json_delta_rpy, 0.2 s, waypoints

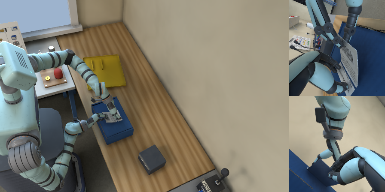R 412 45 120, 84 15 -52, 51 7 86, 0, tips 14 31 104, 18 43 105, 3 43 105. L 488 62 93, 42 3 -91, -17 98 -5, 34, tips 11 -16 105, 18 -62 105, 4 -63 105. Base. Camera 258 -706 1376, 27 54 -80, 95 -30 12

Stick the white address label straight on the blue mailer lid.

{"right": {"position": {"x": 1.2, "y": -0.3, "z": -0.1}, "rotation": {"roll": 0.0, "pitch": -0.1, "yaw": 0.0}, "grip": 0.16, "thumb": {"thumb_x": -0.5, "thumb_y": -7.1, "thumb_z": 0.0}, "index": {"index_x": 0.0, "index_y": 8.6, "index_z": 0.0}, "middle": {"middle_x": 0.0, "middle_y": 8.6, "middle_z": 0.0}}, "left": {"position": {"x": 1.0, "y": 1.0, "z": -3.4}, "rotation": {"roll": -0.6, "pitch": 0.3, "yaw": 0.1}, "thumb": {"thumb_x": 3.5, "thumb_y": 0.9, "thumb_z": 0.2}, "index": {"index_x": 0.2, "index_y": -0.3, "index_z": -0.3}, "middle": {"middle_x": 0.0, "middle_y": 0.6, "middle_z": 0.5}}, "base": {"forward": 0.0, "left": 0.6, "turn_left": 0.1}}
